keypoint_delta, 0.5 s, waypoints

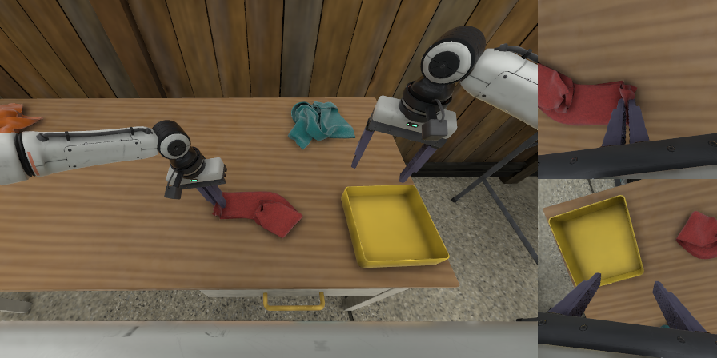R 257 423 332, 0 100 0, -93 -1 38, 98. L -141 579 328, 20 98 0, -98 20 -2, 6. Base. Head 0 55. Camera 1353, 0 81 58, 100 0 0

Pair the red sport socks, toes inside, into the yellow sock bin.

R500500500 L505480499504500501495502501 B500500500
